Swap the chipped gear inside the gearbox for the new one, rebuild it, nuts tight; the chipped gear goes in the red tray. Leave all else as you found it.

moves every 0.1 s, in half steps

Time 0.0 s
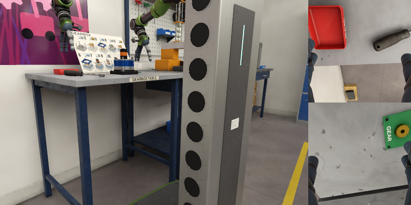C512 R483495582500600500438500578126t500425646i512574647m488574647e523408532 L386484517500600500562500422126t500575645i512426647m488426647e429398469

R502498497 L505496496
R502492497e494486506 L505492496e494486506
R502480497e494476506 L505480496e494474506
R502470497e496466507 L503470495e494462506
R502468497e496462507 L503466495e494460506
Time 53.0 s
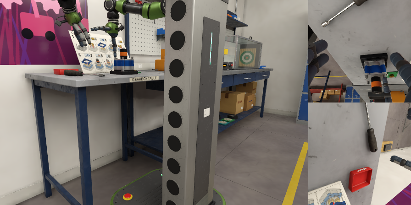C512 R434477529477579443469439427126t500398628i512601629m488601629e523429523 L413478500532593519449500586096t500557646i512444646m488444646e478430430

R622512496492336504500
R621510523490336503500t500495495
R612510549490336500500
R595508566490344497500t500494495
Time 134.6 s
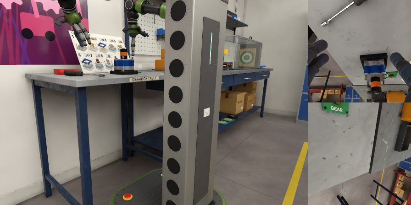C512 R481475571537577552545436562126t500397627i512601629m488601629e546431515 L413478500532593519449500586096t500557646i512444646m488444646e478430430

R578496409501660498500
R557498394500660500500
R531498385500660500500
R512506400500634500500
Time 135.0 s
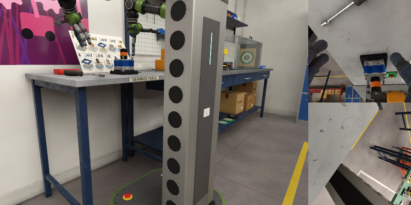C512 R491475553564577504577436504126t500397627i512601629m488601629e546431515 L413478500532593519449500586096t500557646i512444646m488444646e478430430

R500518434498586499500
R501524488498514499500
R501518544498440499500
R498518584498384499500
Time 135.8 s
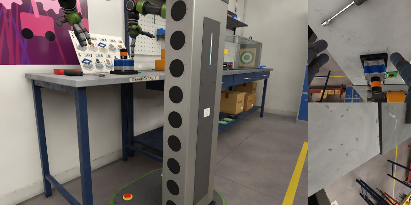C512 R483477569539579547553439559126t500399628i512601629m488601629e547431515 L413478500532593519449500586096t500557646i512444646m488444646e478430430

R397512554506338492500
R388512530508338493500t500497497
R384512503508338496500t500497497
R387512476510338497500
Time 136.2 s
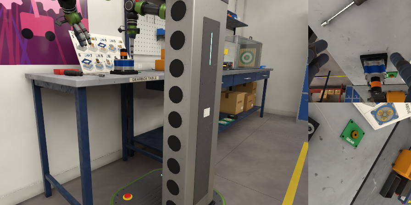C512 R463477574488579560487439578126t500398627i512601629m488601629e544431516 L413478500532593519449500586096t500557646i512444646m488444646e478430430

R394510451510336500500
R410512427509336502500
R427512408508336503500
R451514394508338503500
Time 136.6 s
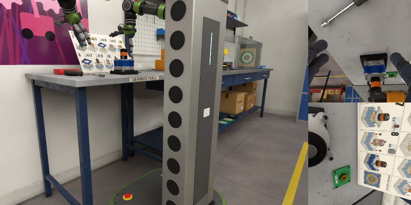C512 R447477562445579528431438539126t500398627i512601629m488601629e543431516 L413478500532593519449500586096t500557646i512444646m488444646e478430430

R477512383508336506500t500496496
R504514381505336506500
R530512386503336510500
R554514395501336508500
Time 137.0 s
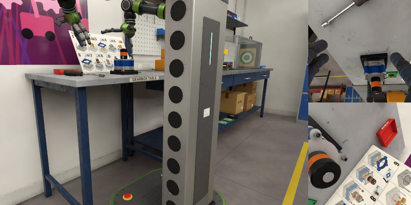C512 R446477542444579475427438471126t500399628i512601629m488601629e543431516 L413478500532593519449500586096t500557646i512444646m488444646e478430430

R577512408498334509500t500495495
R595512427497334508500t500494494
R610512449494334508500
R619512474492334507500t500493493
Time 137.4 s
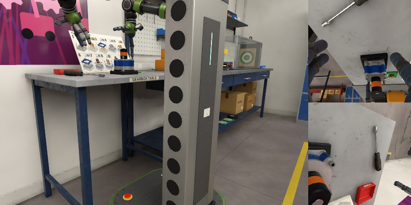C512 R461477529484579441476438425126t500400629i512601629m488601629e544431516 L413478500532593519449500586096t500557646i512444646m488444646e478430430

R622512499491334505500t500492492
R620512525490334503500t500491492
R610512550490334500500t500490491
R586506556491362498500t500490491
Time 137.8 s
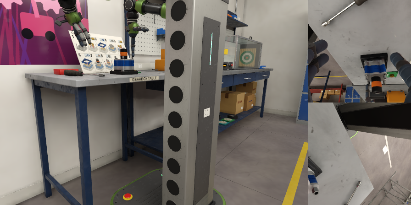C512 R481477532537579451545438435126t500398628i512601629m488601629e547431515 L414478500532593519449500586096t500557646i512444646m488444646e478430430

R553494546491410498500t500491491
R522488527
R505486514t500493492
Rt500501501
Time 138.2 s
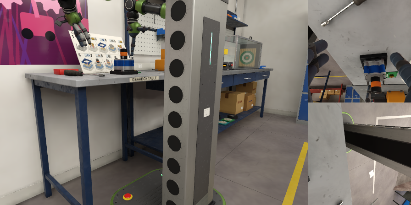C512 R486475538550577460560436452126t500390620i512601629m488601629e547431515 L413478500532593519449500586096t500557646i512444646m488444646e478430430

Rt500506505
Rt500506506
hold
hold
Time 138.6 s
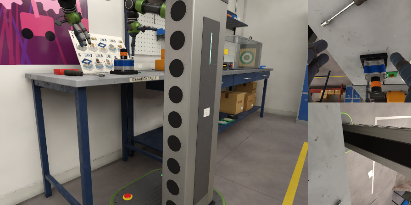C512 R486475537550577460560436452126t500396626i512601629m488601629e546431515 L413478500532593519449500586096t500557646i512444646m488444646e478430430

hold
R472500474500550500500
R443500453500600500500
R413500445500640500500
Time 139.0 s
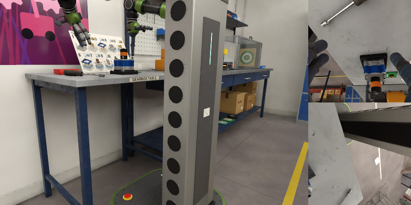C512 R480475533536577447543436436126t500396626i512601629m488601629e546431515 L413478500532593519449500586096t500557646i512444646m488444646e478430430

R396500458500654500500
R388500481500658500500
R384500509500660500500
R389500535500660500500
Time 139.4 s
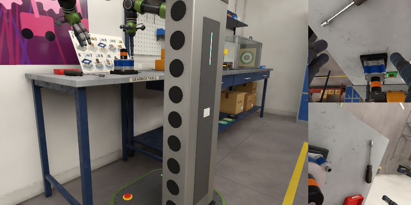C512 R461475529482577438478436427126t500396626i512601629m488601629e545431515 L413478500532593519449500586096t500557646i512444646m488444646e478430430

R398500560500662500500
R416500579502662501500
R435498597502662501500
R459498608502660501500
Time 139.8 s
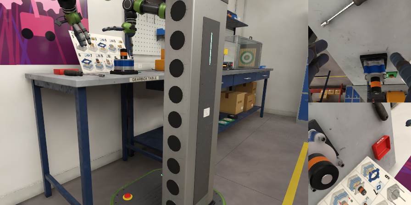C512 R446475543441577476428436472126t500396626i512601629m488601629e544431516 L413478500532593519449500586096t500557646i512444646m488444646e478430430

R486498616502660501500
R512498615502660501500
R538498611502660501500
R561500601500660500500
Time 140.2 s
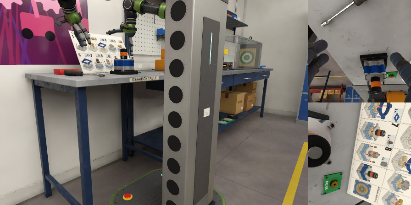C512 R447475563444577531433436538126t500396626i512601629m488601629e544431516 L413478500532593519449500586096t500557646i512444646m488444646e478430430

R583500585500660500500
R598500566501660498500
R612500541501662498500
R619498516501662498500
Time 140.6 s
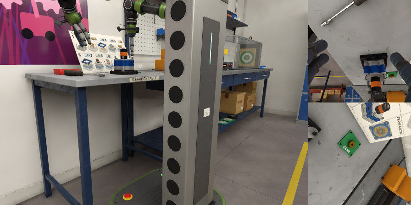C512 R464475575490577563488436576126t500396626i512601629m488601629e544431516 L413478500532593519449500586096t500557646i512444646m488444646e478430430

R620498489501662498500
R614498464501660498500
R602498440501660498500
R588498419501660498500
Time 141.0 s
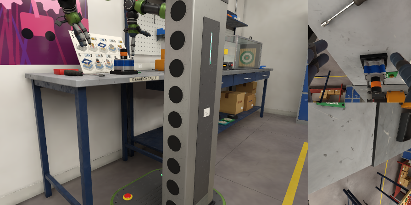C512 R483475569543577547551436557126t500396626i512601629m488601629e545431515 L413478500532593519449500586096t500557646i512444646m488444646e478430430

R569500401500660500500
R546500389500660500500
R521502388500652500500
R505512415500612500500
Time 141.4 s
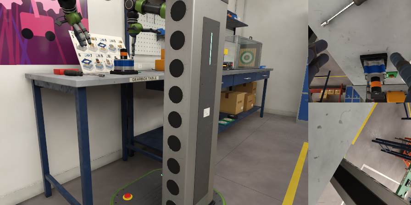C512 R491475551564577498577436497126t500396626i512601629m488601629e546431515 L413478500532593519449500586096t500557646i512444646m488444646e478430430

R499524459500554500500
R502522517500474500500
R501516567500408497500
R490514598499364494500
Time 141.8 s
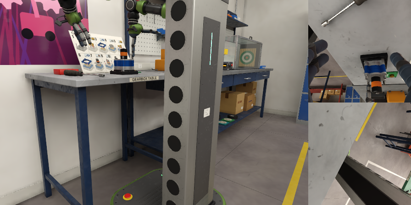C512 R491477554561579506579438506126t500398628i512601629m488601629e547431514 L414478500532593519449500586096t500557646i512444646m488444646e478429430

R465514610499344492500
R442512601502338491500t500498498
R421512586505338491500
R403512566506338492500
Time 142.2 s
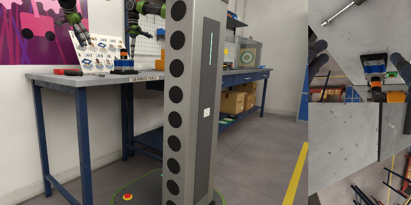C512 R481477571534579551546439565126t500398627i512601629m488601629e546431515 L413478500532593519449500586096t500557646i512444646m488444646e478430430

R391512542508338493500t500498498
R385512517509338495500
R385512489510338497500
R391512464510338500500
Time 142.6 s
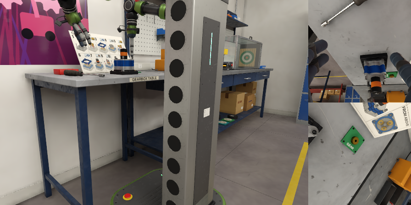C512 R461477574481579558478439576126t500397626i512601629m488601629e544431516 L413478500532593519449500586096t500557646i512444646m488444646e478430430

R400512440510338500500
R419512419510338503500
R438512401509338505500
R463512391507336508500
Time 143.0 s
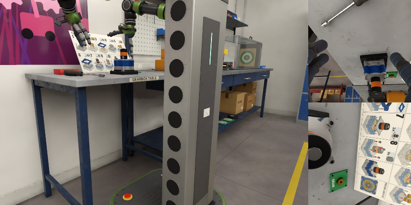C512 R446477560443579522427439531126t500396626i512601629m488601629e543431517 L413478500532593519449500586096t500557646i512444646m488444646e478430430

R488512385504336508500
R514514384504336508500t500500499
R540514389503334510500t500500499
R563514399500334510500t500499499
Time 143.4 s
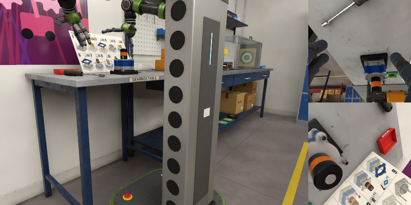C512 R448477540447579470430439463126t500399628i512601629m488601629e543431516 L413478500532593519449500586096t500557646i512444646m488444646e478430430

R582514414497334510500
R597512434493334509500
R611512457491334508500t500496496
R619512483491334505500
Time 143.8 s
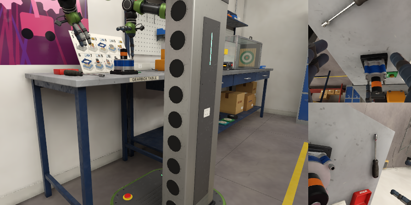C512 R464477529491579440485439422126t500399628i512601629m488601629e545431516 L413478500532593519449500586096t500557646i512444646m488444646e478430430

R620512512489334504500
R616512537489334501500
R601510556488342499500t500494495
R570500550490384497500
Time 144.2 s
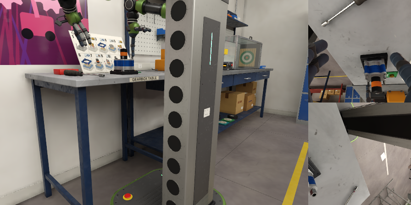C512 R483477534541579454551439439126t500399628i512601629m488601629e547431515 L413478500532593519449500586096t500557646i512444646m488444646e478430430

R537490531t500493494
R515486514
Rt500498498
R504492501497496498500t500502502
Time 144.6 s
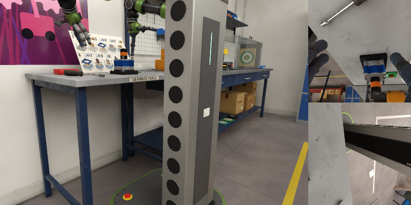C512 R486475537550577460560436452126t500393623i512601629m488601629e546431515 L413478500532593519449500586096t500557646i512444646m488444646e478430430

Rt500504503
Rt500504503
R501500498
R487500485500526500500
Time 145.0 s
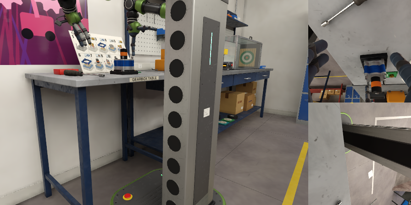C512 R486475537550577460560436452126t500400629i512601629m488601629e546431515 L413478500532593519449500586096t500557646i512444646m488444646e478430430

R459500461500574500500
R429498448500620500500
R404498451500648500500
R391498471500656500500t500497498
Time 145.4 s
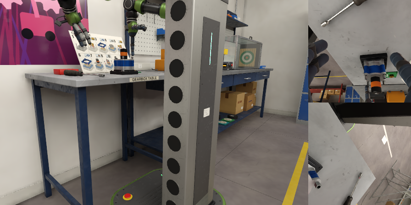C512 R474475529518577438520436426126t500400629i512601629m488601629e546431515 L413478500532593519449500586096t500557646i512444646m488444646e478430430

R384500496500660500500
R387500521500660500500
R394500545502660501500
R409500569502660501500
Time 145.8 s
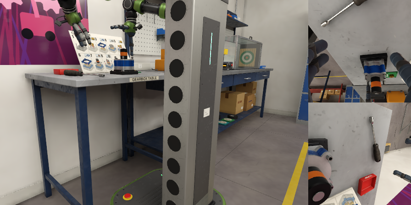C512 R454475533463577448455436438126t500397627i512601629m488601629e545431516 L413478500532593519449500586096t500557646i512444646m488444646e478430430

R427500588502660501500
R448500604502662501500
R472500615502662501500
R498498617502660501500
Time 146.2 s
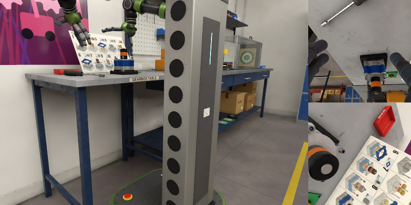C512 R444475551436577497423436497126t500397627i512601629m488601629e544431516 L413478500532593519449500586096t500557646i512444646m488444646e478430430

R525498615502660501500
R549500606500660500500
R572500594500660500500
R591500575500660500500
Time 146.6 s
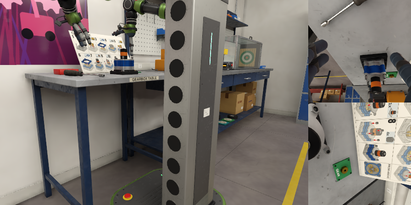C512 R452475569458577547449436558126t500397627i512601629m488601629e544431516 L413478500532593519449500586096t500557646i512444646m488444646e478430430

R605498554501660498500
R618498528501662498500
R622498503501662498500
R618498478501660498500
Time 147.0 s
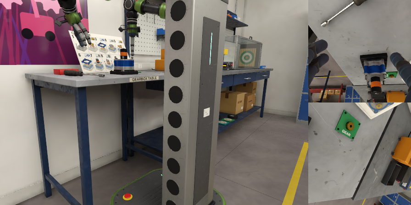C512 R472475574511577563513436576126t500397627i512601629m488601629e545431515 L413478500532593519449500586096t500557646i512444646m488444646e478430430

R610498453501660498500
R595498430501660498500
R578498409501660498500
R557500394500660500500
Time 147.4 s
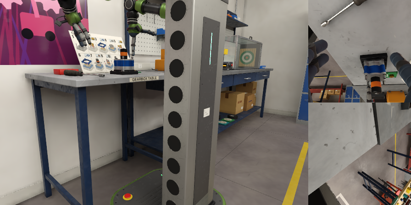C512 R488475563556577531567436537126t500397627i512601629m488601629e546431515 L413478500532593519449500586096t500557646i512444646m488444646e478430430

R532500383500660500500
R512506400500634500500
R500520434500586500500
R501524488500514500500
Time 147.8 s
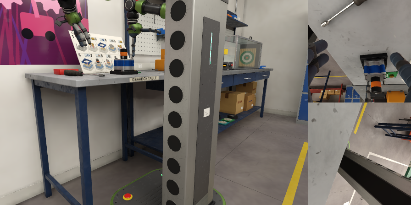C512 R490476548563577489576436486126t500397627i512601629m488601629e546431515 L413478500532593519449500586096t500557646i512444646m488444646e478430430

R503518542498440499500
R498516584498384496500
R479514605501352493500t500498498
R454512606502340491500
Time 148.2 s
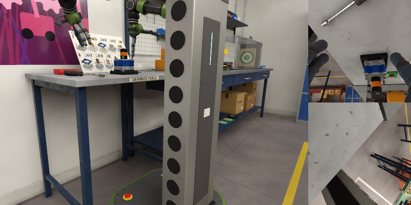C512 R489477561556579525573439530126t500398628i512601629m488601629e547431514 L414478500532593519449500586096t500557646i512444646m488444646e478429430

R432512594503338492500t500498498
R413512577505338491500
R397512554506338492500t500498498
R386512530508336493500
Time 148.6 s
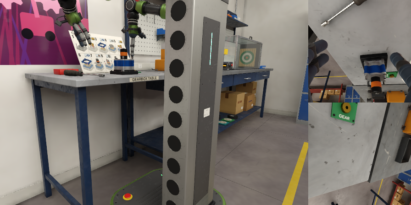C512 R474477574515579559522439576126t500397627i512601629m488601629e546431515 L413478500532593519449500586096t500557646i512444646m488444646e478430430

R384512503508336496500
R386512477510338497500
R395512449510338500500
R410510427510338503500
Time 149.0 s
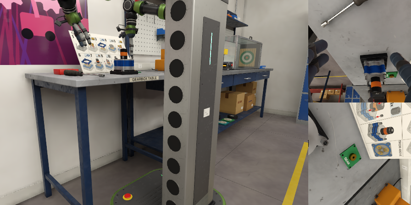C512 R454477570463579549455439565126t500396626i512601629m488601629e543431516 L413478500532593519449500586096t500557646i512444646m488444646e478430430

R428512406509336505500
R451512394508336506500
R475512385505336506500t500500499
R502512383504336508500t500500499
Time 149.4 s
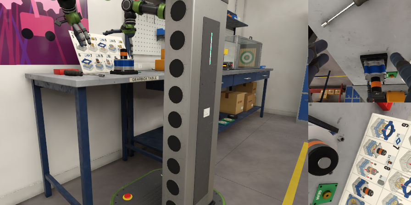C512 R445477552439579502421439505126t500398627i512601629m488601629e543431517 L413478500532593519449500586096t500557646i512444646m488444646e478430430

R527512387503336510500t500500499
R548512393500336510500
R569512407497336510500t500497497
R588514422495334509500t500496496
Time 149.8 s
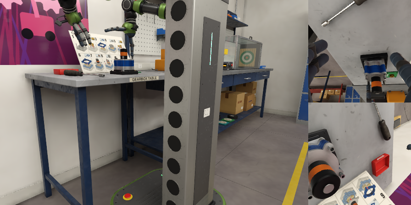C512 R453477534460579454446439442126t500400629i512601629m488601629e544431516 L414478500532593519449500586096t500557646i512444646m488444646e478430430

R604512444493334509500
R616512468491334508500t500495495
R620512495489334504500t500494495
R618512521489334501500
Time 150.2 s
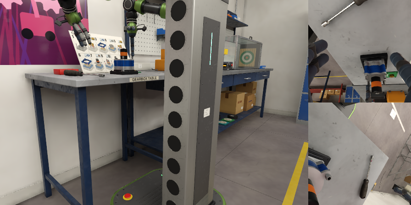C512 R472477529511579440512439422126t500399628i512601629m488601629e546431515 L413478500532593519449500586096t500557646i512444646m488444646e478430430

R610512547488334499500t500494494
R586506556488362499500
R553492543490410497500t500495495
R526486522
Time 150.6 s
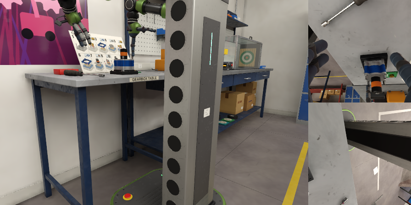C512 R485476537548578460559438448126t500398627i512601629m488601629e547431515 L413478500532593519449500586096t500557646i512444646m488444646e478430430

Rt500494494
Rt500497496
R502496497t500499499
Rt500499499
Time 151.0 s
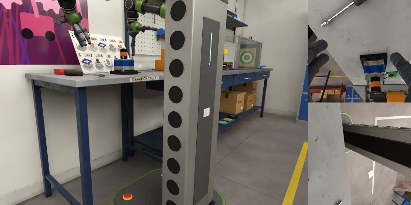C512 R486475537550577460560436452126t500398628i512601629m488601629e546431515 L413478500532593519449500586096t500557646i512444646m488444646e478430430

hold
Rt500499499
hold
R496484495500512500500t500509507i500490506m500490506
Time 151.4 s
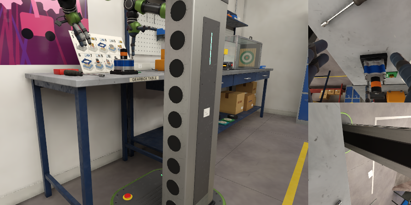C512 R486475537551576460560436452126t500398628i512601629m488601629e546431515 L413478500532593519449500586096t500557646i512444646m488444646e478430430

R485460483500532500500t500513509i500487508m500487508
R468436470500562500500i500487508m500487508
R448424460500590500500t500509506i500489508m500489508
R429434460500612500500t500512508i500488508m500488508
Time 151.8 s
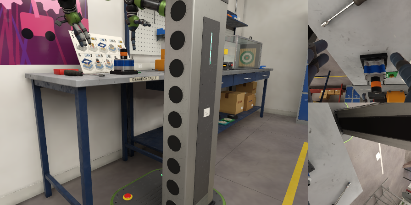C512 R480465532533577445540436434126t500412637i512586639m488586639e545431516 L413478500532593519449500586096t500557646i512444646m488444646e478430430

R415456469500626500500t500512508i500488508m500488508
R408480485500634500500t500512507i500487506m500487506
R404494499499638502500t500512504i500487504m500487504
R407498519499640502500t500512502i500488502m500488502
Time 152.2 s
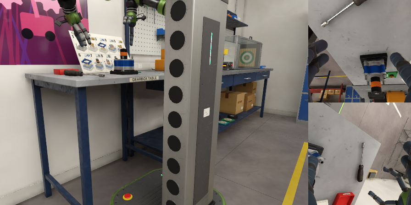C512 R463461529488577437485436425126t500428646i512570647m488570647e543431516 L413478500532593519449500586096t500557646i512444646m488444646e478430430

R413500537499640502500t500513500i500487500m500487500
R423500554500640500500t500511500i500489500m500489500
R434500568500640500500t500511500i500489500m500489500
R447500578497640500500t500511500i500489500m500489500
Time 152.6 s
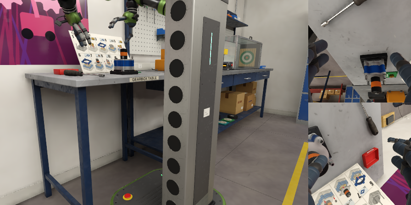C512 R450461539447577464436436457097t500442646i512556647m488556647e543431516 L413478500532593519449500586096t500557646i512444646m488444646e478430430

R459500585492640504500t500511500i500489500m500489500
R475502584487638507500t500511500i500489500m500489500
R489504583479638511500t500511500i500489500m500489500
R505508575469640511500t500511500i500489500m500489500
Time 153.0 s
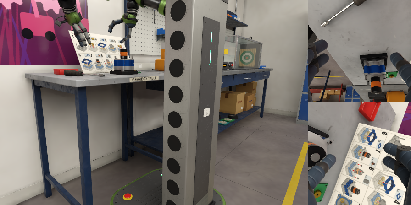C512 R445462553432573507429432519070t500456646i512543647m488543647e544431516 L413478500532593519449500586096t500557646i512444646m488444646e478430430

R519514568457640513500t500511500i500488500m500488500
R531522555449642511500t500512500i500488500m500488500
R542528540441640510500t500512500i500488500m500488500
R552534520434640504500t500512500i500487500m500487500
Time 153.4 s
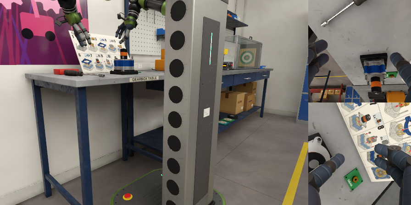C512 R449465563446576536473444578042t500470646i512529647m488529647e547431514 L413478500532593519449500586096t500557646i512444646m488444646e478430430

R562538502427638499500t500513500i500487500m500487500
R566538480422636493500t500505499i500497499m500497499
R568538461418632485500t500514495i500489496m500489496
R567530446417628476500t500503499i500497499m500497499
